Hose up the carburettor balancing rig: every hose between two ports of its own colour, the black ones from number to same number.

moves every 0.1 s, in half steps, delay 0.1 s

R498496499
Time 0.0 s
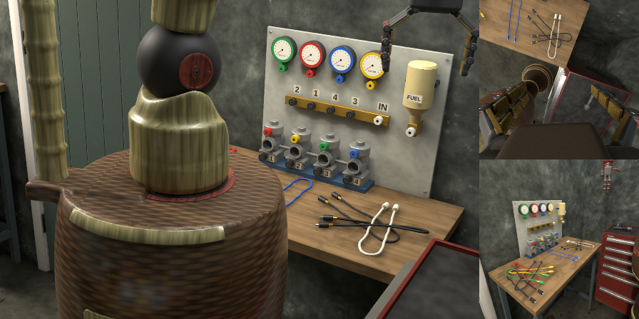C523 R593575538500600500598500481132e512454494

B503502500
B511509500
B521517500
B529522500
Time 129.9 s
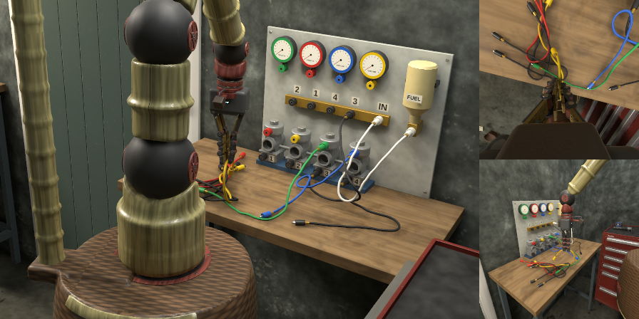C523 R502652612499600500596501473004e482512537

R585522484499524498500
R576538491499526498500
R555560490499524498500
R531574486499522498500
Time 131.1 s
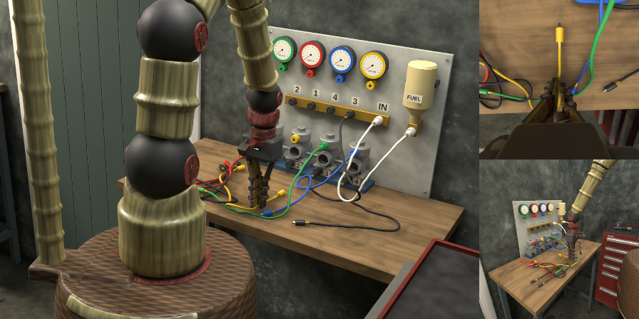C523 R521679603500600500584500446004e496523548

hold
R498498499
hold
R498498499
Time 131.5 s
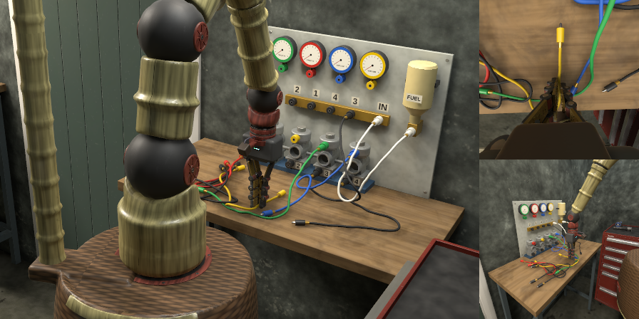C523 R521679603500600500584500446004e496523548

R498496499
hold
hold
hold
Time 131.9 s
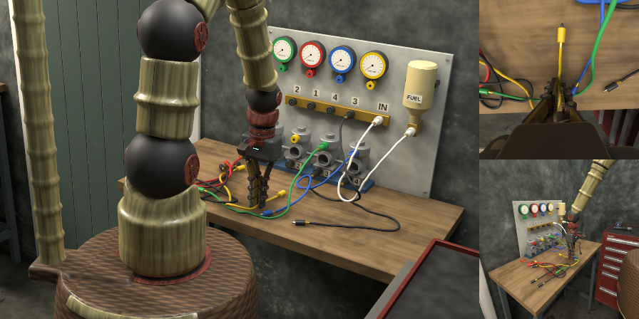C523 R520679603500600500584500446004e495523548

hold
hold
hold
R499498498500502500518
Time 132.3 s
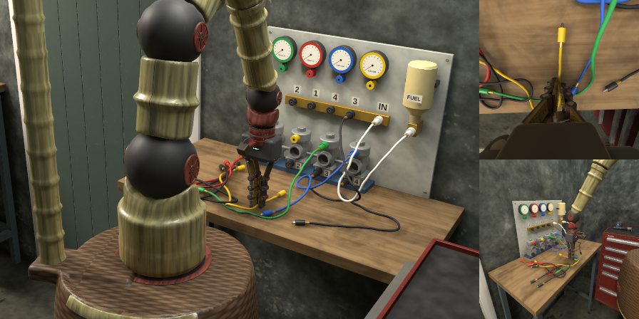C523 R520679603500600500584500446004e495523548

hold
R499496498500500500500
R499496498
hold
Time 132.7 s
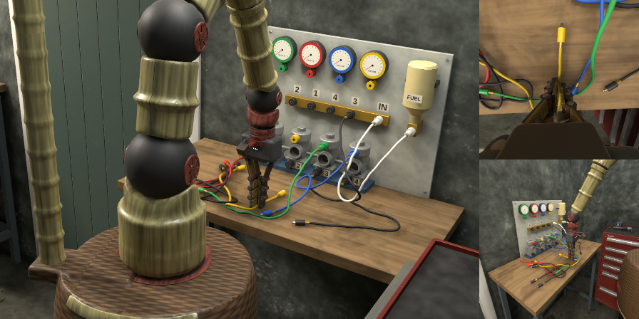C523 R520679603500600500584500445004e495523548

hold
hold
hold
R499488498
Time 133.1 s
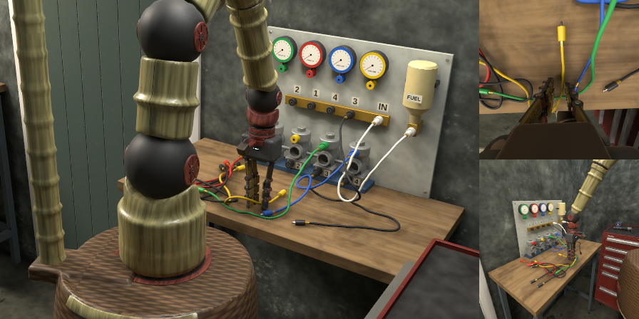C523 R520679603500600500584500446022e495523548

R499464498
R498438501500496500500
R488416509502486499500
R473414522502474499508
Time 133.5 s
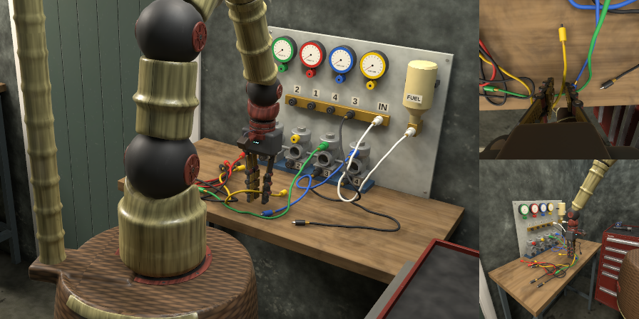C523 R520673603500600500584500446022e494520545

R447436545502462499500
R426466565502450499500
R409490581502438499500
R401500588502428501500
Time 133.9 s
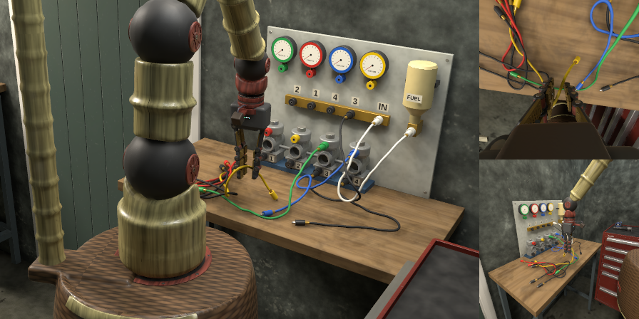C523 R511660611501600502595500468022e487515541

R395502589504424501500
R395502589505424503500
R395502589505426503500
R399506588505432505500
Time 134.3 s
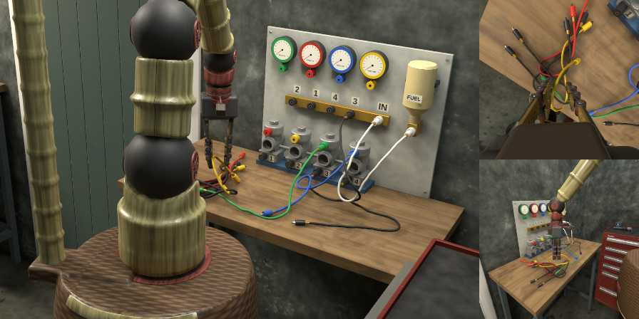C523 R491661629500600504598499518030e479519551

R409508581505442505500
R425514569505456503500
R448524546503474503500
R468532527503486503500
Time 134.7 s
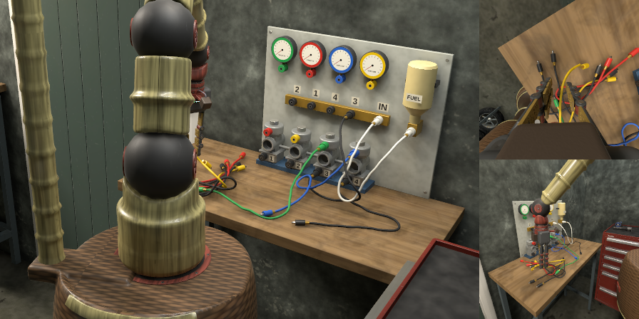C523 R474662644497600505585500553030e472526562

R487530514
R494522508
R497512505
R498508501
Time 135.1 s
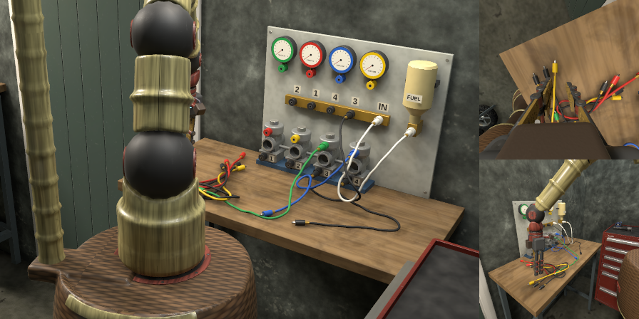C523 R467669651496600505579500561030e471530567

R502502499500500500500
R501498498
hold
hold
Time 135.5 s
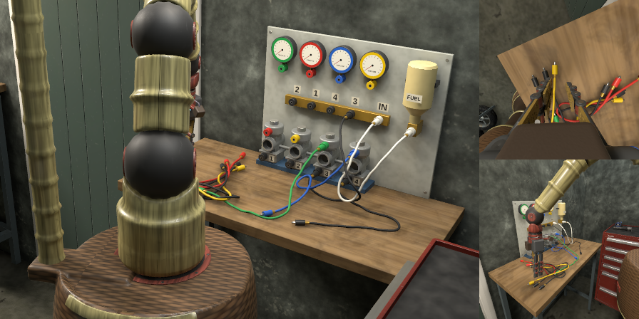C523 R467670651496600505579500561030e471531568

hold
hold
R503496497
R505496497
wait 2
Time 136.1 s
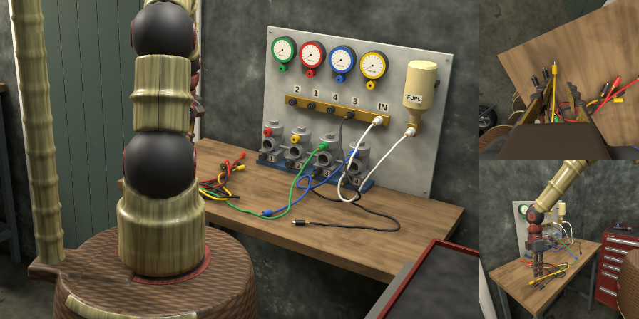C523 R467670651496600505579500561030e471531568

hold
R485508506495504495500
R472520513490508492500
R469536514489508490500
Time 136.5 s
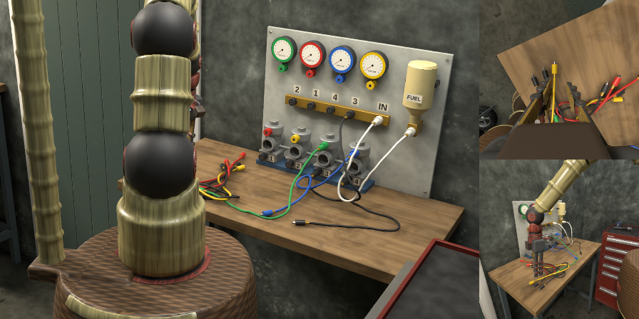C523 R467671651497600504580500560030e470532569

R480542509492506494500
R492534500495504497500
R501520498
R503518495500500500470
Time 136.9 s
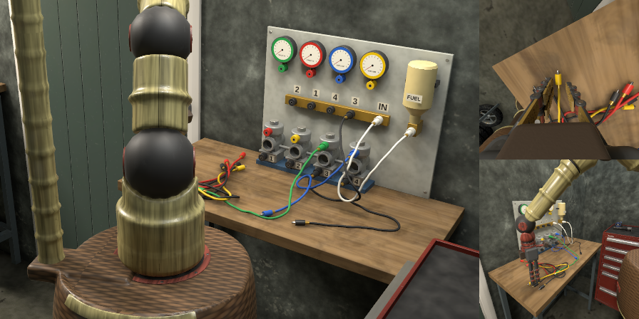C523 R462678654501600498583500556030e466539576

hold
hold
hold
hold
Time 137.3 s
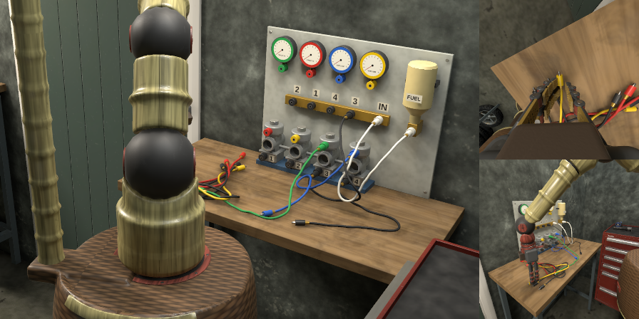C523 R461679654501600498582500557025e466540577

hold
R502508493
hold
hold
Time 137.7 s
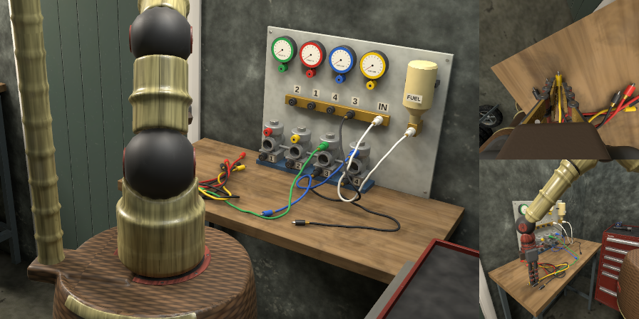C523 R462679654501600498582500557010e466540577

hold
hold
hold
hold
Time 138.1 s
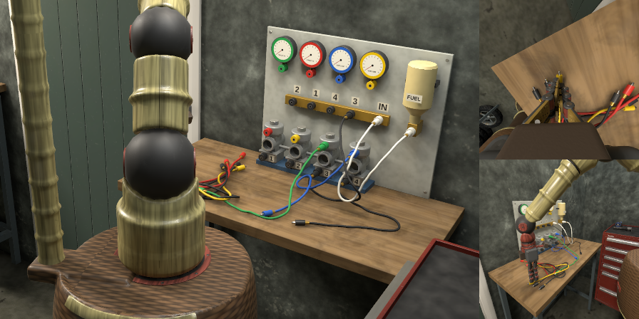C523 R462678654501600498583500556000e466540576

hold
hold
hold
hold
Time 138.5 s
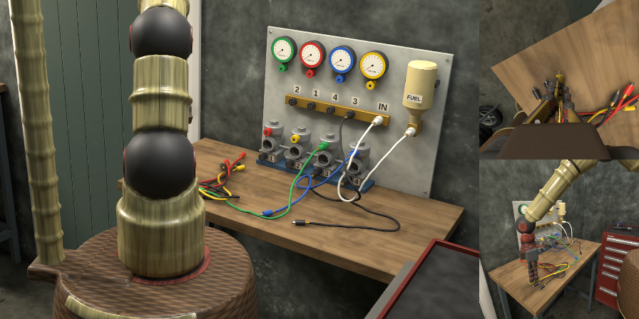C523 R462678654501600498583500556000e466540577

hold
hold
hold
hold
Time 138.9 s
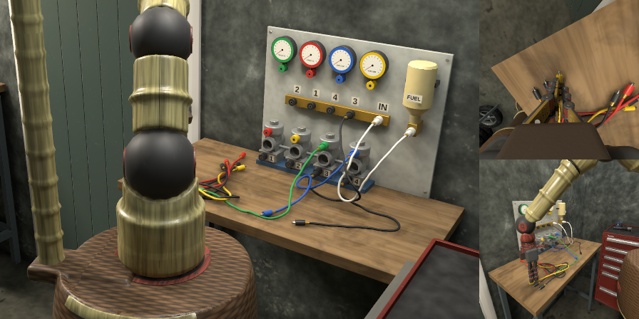C523 R462678654501600498583500556000e466540577

hold
hold
hold
hold
